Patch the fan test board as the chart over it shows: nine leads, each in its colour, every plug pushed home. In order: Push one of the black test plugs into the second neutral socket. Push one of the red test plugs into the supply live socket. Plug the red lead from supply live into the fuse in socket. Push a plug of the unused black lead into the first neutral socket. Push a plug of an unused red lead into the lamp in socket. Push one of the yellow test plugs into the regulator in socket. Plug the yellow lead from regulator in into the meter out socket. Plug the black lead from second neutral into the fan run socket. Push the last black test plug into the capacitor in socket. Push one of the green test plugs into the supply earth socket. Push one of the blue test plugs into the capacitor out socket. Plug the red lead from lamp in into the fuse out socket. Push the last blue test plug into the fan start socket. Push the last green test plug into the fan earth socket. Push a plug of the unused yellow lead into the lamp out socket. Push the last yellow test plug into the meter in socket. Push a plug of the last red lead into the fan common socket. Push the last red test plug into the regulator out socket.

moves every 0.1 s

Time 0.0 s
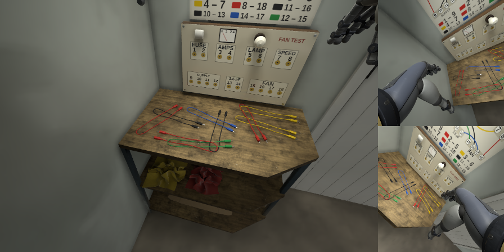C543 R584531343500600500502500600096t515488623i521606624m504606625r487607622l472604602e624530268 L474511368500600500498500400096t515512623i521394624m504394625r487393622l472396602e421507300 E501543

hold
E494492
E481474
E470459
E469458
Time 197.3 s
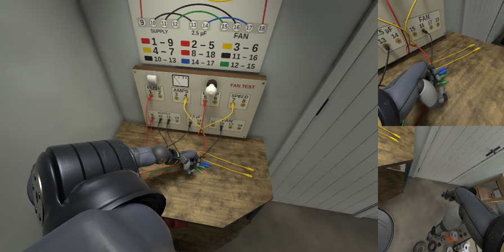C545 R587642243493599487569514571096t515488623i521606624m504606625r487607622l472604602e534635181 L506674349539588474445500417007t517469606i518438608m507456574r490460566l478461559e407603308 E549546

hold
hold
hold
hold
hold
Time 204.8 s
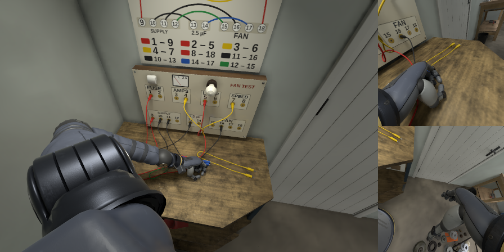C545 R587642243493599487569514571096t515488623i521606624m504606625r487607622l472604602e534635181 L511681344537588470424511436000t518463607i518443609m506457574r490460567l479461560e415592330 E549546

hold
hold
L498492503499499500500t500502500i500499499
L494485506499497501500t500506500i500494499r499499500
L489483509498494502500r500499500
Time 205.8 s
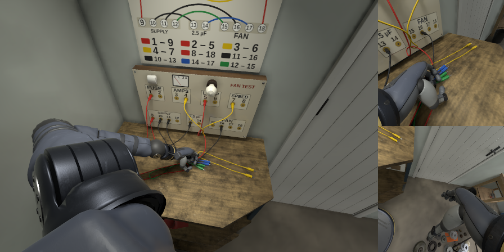C545 R587642243493599487569514571096t515488623i521606624m504606625r487607622l472604602e534635181 L502673352537588471437501422006t518468607i518438608m506457574r490460566l479461560e407586325 E549546

hold
hold
hold
L507503499505496497500
L513506500509493495500
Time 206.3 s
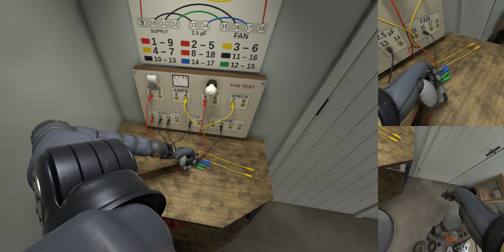C545 R587642243493599487569514571096t515488623i521606624m504606625r487607622l472604602e534635181 L502673353538588471438501421006t518469607i518438608m506457574r490460566l479461560e406590321 E549546

L513508499511491494500
L514507500511491494500
L514508499511491494500
L513509500510492494500
L510511500507493495500
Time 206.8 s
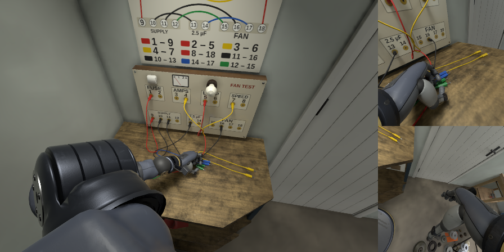C545 R587642243493599487569514571096t515488623i521606624m504606625r487607622l472604602e534635181 L510677354550586495453523415006t518469607i518438608m506457574r490460566l479461560e412615293 E549546

L506511500505496497500
L503509499
L501506500
L500503500498501501500
L499503498496502502500
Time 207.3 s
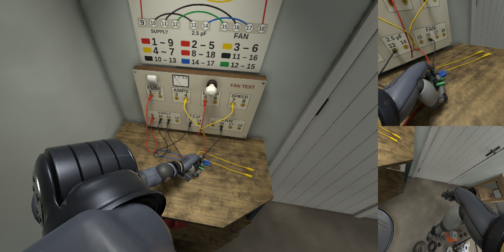C545 R587642243493599487569514571096t515488623i521606624m504606625r487607622l472604602e534635181 L513681354553585502457529414006t518468606i518438608m506457574r490460566l479461560e416619289 E549546

L498503498497504502500
L497503497497506501500
L496503497497507501500
L496503497497508502500i500499501
L496503496497508502500
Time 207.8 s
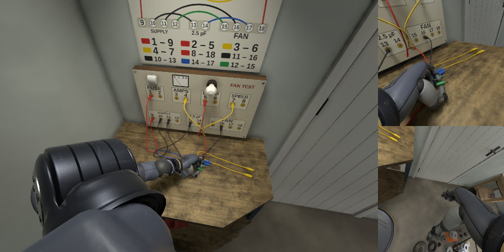C545 R587642243493599487569514571096t515488623i521606624m504606625r487607622l472604602e534635181 L511682352551586492448524418006t518468606i518438608m506457574r490460566l479461560e412612301 E549546

L495503496497508502500t499501500
L496503496497509502500
L495503496496509503500t498502500
L494503496494508504500
L494503496493508506500
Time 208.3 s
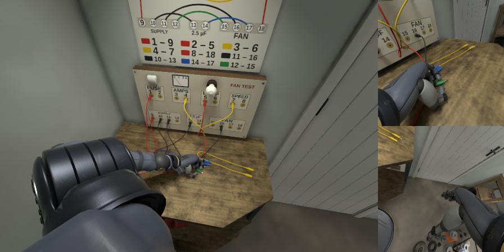C545 R587642243493599487569514571096t515488623i521606624m504606625r487607622l472604602e534635181 L509682350545587480435516426007t517469606i518437608m506457574r490460566l479461560e411600318 E549546

L494504497493507507500i499501500
L494505498494507507500t501500500
L494505498494507507500
L493504499494506506500i499500501
L493505499
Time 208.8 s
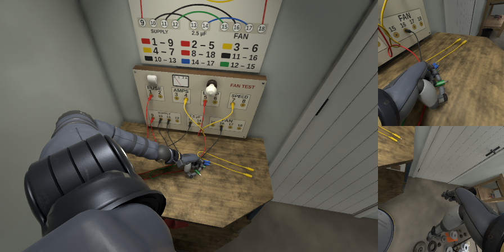C545 R587642243493599487569514571096t515488623i521606624m504606625r487607622l472604602e534635181 L508682349534588468426505433007t518469606i518438608m506457574r490460566l479461560e418586336 E549546

L494506499497500503500
hold
hold
hold
Li500499500m500499500
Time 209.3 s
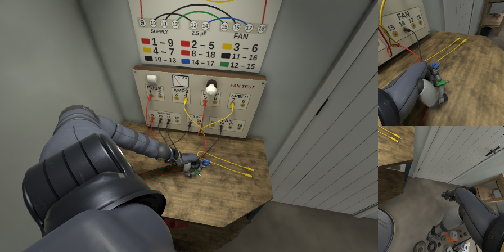C545 R587642243493599487569514571096t515488623i521606624m504606625r487607622l472604602e534635181 L507682349532589466425503434007t518469606i518438608m506457574r490460566l479461560e419585338 E549546

L496505498498500502500
L497503499500501502500
L498501500501503502500
L497502500501504503500
L496503500500503503500m500501500
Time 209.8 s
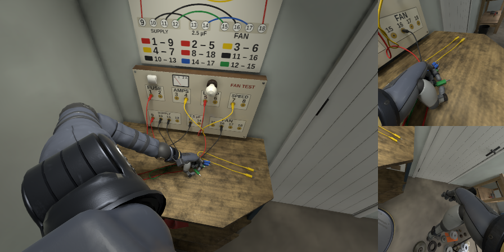C545 R587642243493599487569514571096t515488623i521606624m504606625r487607622l472604602e534635181 L507682349529590467422503438008t518469606i518437608m506456574r490460566l479461560e419583338 E549546

L496504499500502503500
L496504499
L498504499499501501500
L499503499
L499503499499500501500
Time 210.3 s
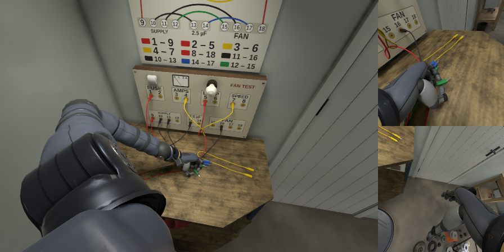C545 R587642243493599487569514571096t515488623i521606624m504606625r487607622l472604602e534635181 L506683349526591467420501440007t518469606i518437608m506457574r490460566l479461560e421582340 E549546

hold
hold
Lm500499501
Li500500499
hold
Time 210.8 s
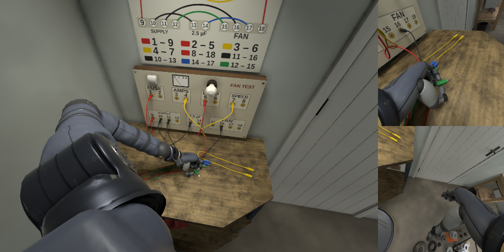C545 R587642243493599487569514571096t515488623i521606624m504606625r487607622l472604602e534635181 L505683350526591468420501440007t518469606i518437608m506457574r490460566l479461560e421582340 E549546

hold
hold
hold
Li500500501m500499501
hold
